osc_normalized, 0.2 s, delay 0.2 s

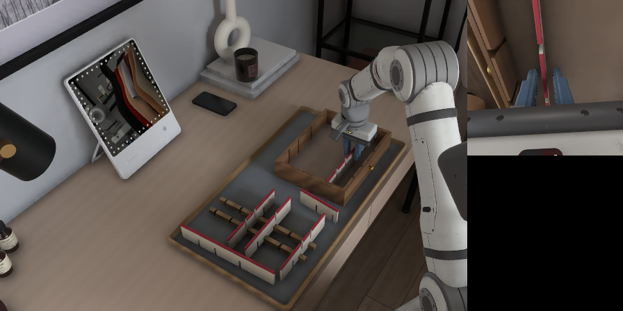R 598 -223 813, 5 -11 -99, 92 40 0, 20. Camera -195 535 1779, 67 -33 -67, -49 -87 -6

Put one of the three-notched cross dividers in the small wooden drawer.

[-0.033, 0.051, 0.182, 0.000, 0.000, 0.000, 0.64]
